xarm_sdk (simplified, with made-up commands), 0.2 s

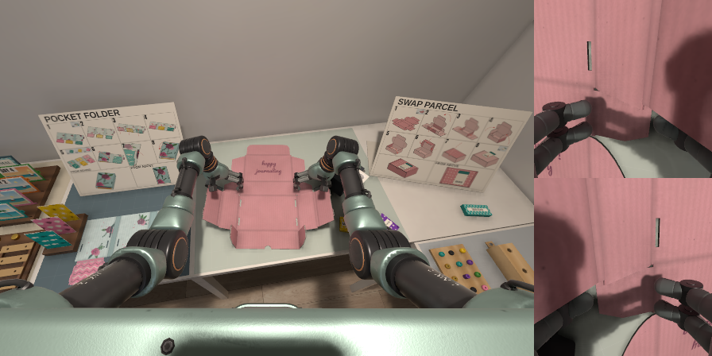R 566 -151 817, 0 30 -95, 0 95 30, 56, tips 0 -37 135, 12 37 137, -12 37 136. L 567 141 817, 0 -30 -95, 1 95 -30, 57, tips 0 37 135, 12 -37 136, -12 -37 137. Base. Head 0 56. Camera 124 0 1545, 56 0 -83, 0 -100 0
right.set_servo_cartesian([566.2, -150.6, 817.0, 162.2, 0.0, 179.7])
right.set_gripper_position(380)
right.move_thumb(0.0, -36.7, 135.3)
right.move_index(11.5, 36.7, 136.8)
right.move_middle(-11.5, 36.9, 136.1)
left.set_servo_cartesian([566.6, 141.2, 816.6, -162.4, 0.3, 179.6])
left.set_gripper_position(383)
left.move_thumb(0.0, 37.3, 134.7)
left.move_index(11.5, -36.7, 136.3)
left.move_middle(-11.5, -36.7, 136.6)
base.move(0.0, 0.0, 0.0)
head.move(0.0, 56.1)

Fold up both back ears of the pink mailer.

right.set_servo_cartesian([565.1, -139.6, 815.0, 162.1, -0.1, 179.7])
right.set_gripper_position(384)
right.move_thumb(0.0, -37.2, 135.7)
right.move_index(11.5, 37.2, 136.2)
right.move_middle(-11.5, 36.8, 136.2)
left.set_servo_cartesian([566.5, 130.1, 814.6, -161.9, -0.3, 179.6])
left.set_gripper_position(385)
left.move_thumb(0.0, 38.0, 135.3)
left.move_index(11.5, -36.9, 135.8)
left.move_middle(-11.5, -36.8, 135.9)
